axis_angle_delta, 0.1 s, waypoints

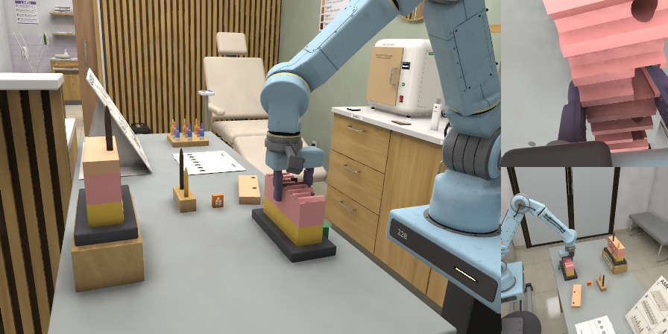R 525 -19 90, 0 1 -100, -100 0 0, 50. Camera 832 620 360, -34 -89 -30, -94 35 3

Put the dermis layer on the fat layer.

position: 0.0 0.0 0.0; rotation: -1.00 0.03 0.02 0.7; gripper: 6.0
